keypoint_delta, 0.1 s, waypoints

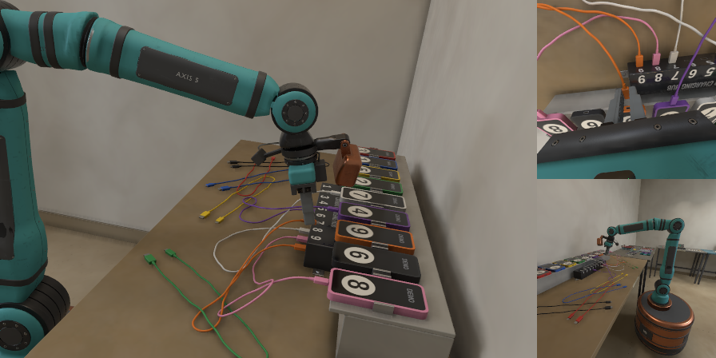R 121 387 780, 26 97 -3, 8 0 100, 11. Camera 513, 4 37 93, 100 -10 0

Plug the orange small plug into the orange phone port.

R523508498499500505502499482
